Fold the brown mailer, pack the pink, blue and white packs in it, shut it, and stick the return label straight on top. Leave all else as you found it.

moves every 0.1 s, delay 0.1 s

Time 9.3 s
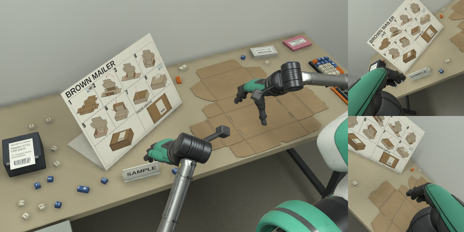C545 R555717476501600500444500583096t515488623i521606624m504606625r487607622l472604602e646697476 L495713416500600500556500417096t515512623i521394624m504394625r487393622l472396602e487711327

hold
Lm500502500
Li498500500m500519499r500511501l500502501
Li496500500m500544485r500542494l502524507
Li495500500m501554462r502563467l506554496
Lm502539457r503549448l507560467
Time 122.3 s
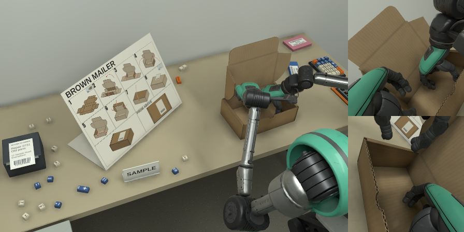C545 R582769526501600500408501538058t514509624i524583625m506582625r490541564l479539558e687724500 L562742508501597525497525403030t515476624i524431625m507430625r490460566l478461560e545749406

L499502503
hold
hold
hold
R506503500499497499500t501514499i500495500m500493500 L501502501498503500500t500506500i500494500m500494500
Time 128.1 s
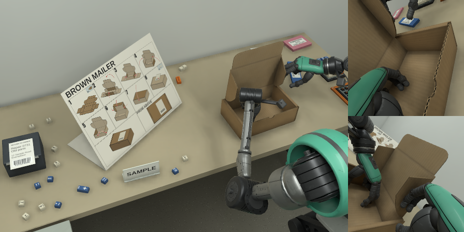C545 R601745541452586516418449528030t515525624i524570626m506569625r491540566l479540559e718715491 L570768520500600501470500405060t515491624i524415625m506416625r490460566l478461560e547746419

R485500496499517497500 Lm500491502
R484501497499518497500
R484501499499519498500i500502500
R485501502499518499500i500501500
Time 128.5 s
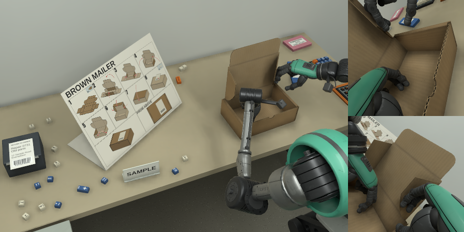C545 R596745539460588525426453547030t515525624i525571626m506568625r491540566l479540559e713724490 L570768520500600501470501405060t515490624i524415625m506416625r490460566l478461560e547746419

R485501504500517499500i499500500m500502501 Lt503499500
R485501505500516499500 Li501498500
R485502506500515499500i499499499
R484502509500515499500i500498499m501503501 Li501499500
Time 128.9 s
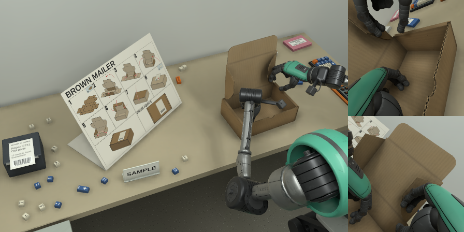C545 R590744539466588533438453563030t515525624i524571626m506568625r491540566l479540559e702734488 L570768520500600501470501405060t515490624i524415625m506416625r490460566l478461560e547746419

R483502513500515499500 Lm500491502
R487502511500510500500i500499500m501504501
R493502507 Lt503500500
R498502504500501499500 Lt502500501
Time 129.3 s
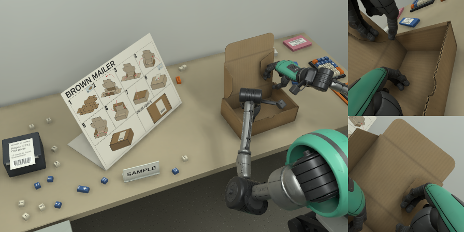C545 R586744542471588538448452571029t515525624i524569625m507568625r491540566l479540559e692738487 L570768520500600501470501405060t515490624i524414625m506416625r490460566l478461560e547746419

Rm500504501 Li500500501
R504501490499500499500e507498499
R510500475498499499500 Li500501500
R513499472496495496500m500503500 L500517499m500491502
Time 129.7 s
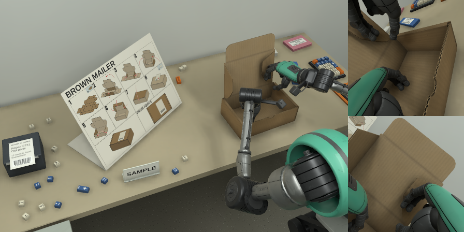C545 R588744537472588537447453571030t515525624i524569625m506571626r491540566l479540559e695738486 L570768520500600501470501405060t515490625i524415626m506415625r490460566l478461560e547746419

R511499479493491494500 Lt502501500
R510499486492489492500m500501500 Li499501500
R509499488492489492500
R509498487492489492500m500499500 Li499501500
